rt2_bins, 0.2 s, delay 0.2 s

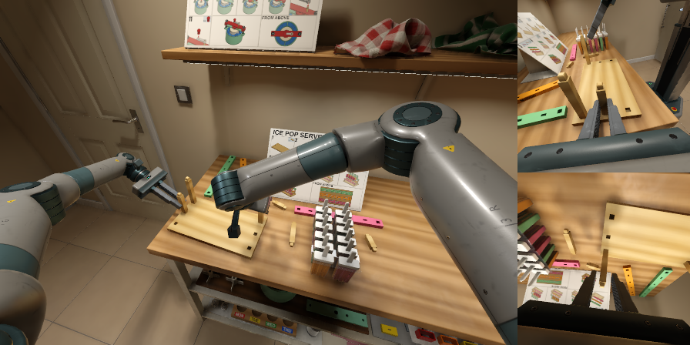R 582 143 1008, 62 -6 -78, 10 100 0, 36. L 594 458 923, -9 -85 -52, -99 10 0, 17. Base. Head 14 37. Camera 141 26 1491, 77 20 -61, 25 -97 0

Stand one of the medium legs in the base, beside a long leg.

0 128 128 128 128 128 128 184 128 128 125 128 128 128 255 128 128 128 128 128
